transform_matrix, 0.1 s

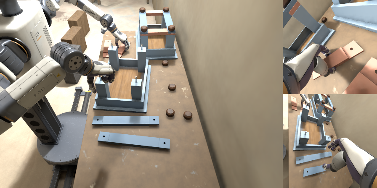R 419 -261 310, -1 0 -100, 65 76 0, 62, tips 15 8 124, 24 85 125, 6 86 125, -10 40 66, -21 39 59. L 447 431 18, 0 0 -100, -93 36 0, 45, tips 15 -18 124, 24 -78 125, 6 -78 125, -10 -40 64, -21 -39 58. Camera 560 -798 821, 2 68 -73, 100 -3 -1
right matrix: -0.761 0.649 -0.006 0.419 0.649 0.761 0.002 -0.261 0.006 -0.002 -1.000 0.310; gripper: 0.062; thumb: 0.015 0.008 0.124; index: 0.024 0.085 0.125; middle: 0.006 0.086 0.125; ring: -0.010 0.040 0.066; little: -0.021 0.039 0.059
left matrix: -0.356 -0.934 0.000 0.447 -0.934 0.356 0.004 0.431 -0.004 0.001 -1.000 0.018; gripper: 0.045; thumb: 0.015 -0.018 0.124; index: 0.024 -0.078 0.125; middle: 0.006 -0.078 0.125; ring: -0.010 -0.040 0.064; little: -0.021 -0.039 0.058

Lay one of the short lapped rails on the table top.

right matrix: -0.761 0.649 -0.006 0.419 0.649 0.761 0.002 -0.262 0.006 -0.002 -1.000 0.310; thumb: 0.015 0.007 0.124; index: 0.024 0.086 0.125; little: -0.021 0.040 0.059
left matrix: -0.364 -0.931 0.000 0.447 -0.931 0.364 0.004 0.431 -0.004 0.001 -1.000 0.030; gripper: 0.030; thumb: 0.017 -0.043 0.118; index: 0.023 -0.063 0.123; middle: 0.006 -0.063 0.121; ring: -0.010 -0.040 0.061; little: -0.020 -0.039 0.056
